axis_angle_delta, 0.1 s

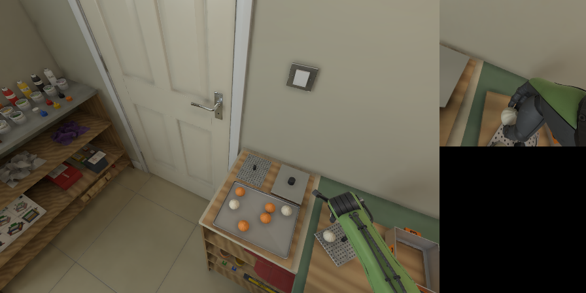R 413 -472 76, -7 -2 -100, 50 -87 -2, 34, tips 15 22 124, 23 71 125, 6 71 126, -10 41 61. Base. Camera 128 -10 822, 67 -8 -74, -11 -99 0

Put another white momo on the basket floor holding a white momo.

position: -1.4 -2.8 0.0; rotation: -0.05 -0.01 -1.00 9.1; gripper: 1.9; thumb: 0.1 0.3 0.0; index: 0.0 -0.2 0.0; middle: 0.0 -0.1 -0.1; ring: 0.0 0.0 0.1
base: 0.0 0.0 0.0
